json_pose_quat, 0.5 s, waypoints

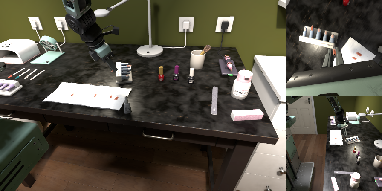R 800 -94 87, 26 -26 -93, -72 -70 0, 11. Camera 184 -383 428, 78 21 -59, 22 -97 -6
{"arm": {"position": [0.800, -0.094, 0.087], "rotation": [0.072, 0.905, -0.383, 0.172], "gripper": 0.011}}

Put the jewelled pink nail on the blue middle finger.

{"arm": {"position": [0.864, -0.100, 0.080], "rotation": [0.092, 0.821, -0.546, 0.142], "gripper": 0.009}}
